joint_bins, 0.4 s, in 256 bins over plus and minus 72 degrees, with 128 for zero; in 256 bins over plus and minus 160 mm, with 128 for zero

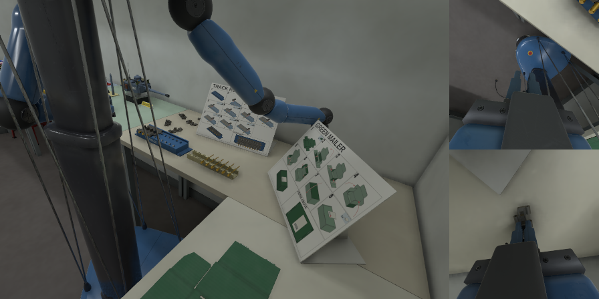R joints 56 39 44 0 -84 145, 396 -690 30, 0 0 -100, 36 93 0, 7. L joints 2 -42 143 0 -101 -2, 185 220 89, 0 0 -100, 0 -100 0, 17. Torso joints 719. Base. Camera -556 -468 547, 86 16 -49, 24 -97 9

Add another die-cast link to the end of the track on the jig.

127 121 155 128 107 120 1 128 128 128 128 128 128 46 128 128 128 128
